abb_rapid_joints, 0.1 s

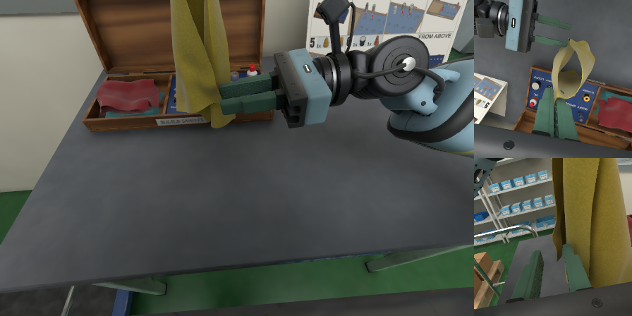R joints 103 46 -60 118 -56 36 -40, 470 -11 178, 0 99 -15, 100 0 0, 27. L joints 156 4 -72 49 -69 114 -122, 543 15 344, -1 -20 -98, 1 98 -20, 2. Torso joints 262. Base. Head -4 53. Camera 231 -5 353, 60 -4 -80, -7 -100 0
T_ROB_R: MoveAbsJ [103.5,45.8,-60.4,117.7,-55.9,35.7,-40.3], vmax, fine, tool0;
T_ROB_R: g_MoveTo 26.6;
T_ROB_L: MoveAbsJ [155.8,3.7,-72.1,49.3,-69.4,113.9,-122.5], vmax, fine, tool0;
T_ROB_L: g_MoveTo 1.7;
Set_torso [261.9];
Set_base [0.0,0.0,0.0];
Set_head [-4.0,53.1];

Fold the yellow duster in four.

T_ROB_R: MoveAbsJ [103.7,45.4,-60.8,117.5,-56.4,35.4,-39.9], vmax, fine, tool0;
T_ROB_L: MoveAbsJ [155.8,3.8,-72.1,49.3,-69.4,113.9,-122.6], vmax, fine, tool0;
T_ROB_L: g_MoveTo 0.3;
